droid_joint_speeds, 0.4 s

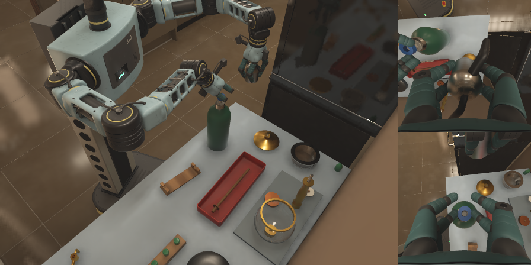R joints 99 26 -97 110 79 -48 118, 458 92 300, 30 57 -77, 89 -46 0, 21, tips 19 -19 131, 19 19 131, -19 19 131, -19 -20 131. L joints 97 37 -83 81 -86 102 112, 537 186 333, 0 0 -100, 40 91 0, 28, tips 19 23 130, 19 -22 130, -19 -22 130, -19 22 130. Torso joints 710. Base. Camera 677 -713 1041, -24 60 -76, 93 36 0

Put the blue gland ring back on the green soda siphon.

[-0.04, 0.00, -0.03, 0.01, -0.08, 0.03, 0.03, 0.81, 0.000, 0.000, 0.000, 0.000, 0.000, 0.000, 0.000, -0.002, -0.004, 0.000, 0.003, -0.002, 0.00, 0.00, 0.00, 0.00, 0.00, 0.00, 0.00, 0.89, 0.000, 0.000, 0.000, 0.000, 0.000, 0.000, 0.000, 0.000, 0.000, 0.000, 0.000, 0.000, 0.000, 0.000, 0.000, 0.000]
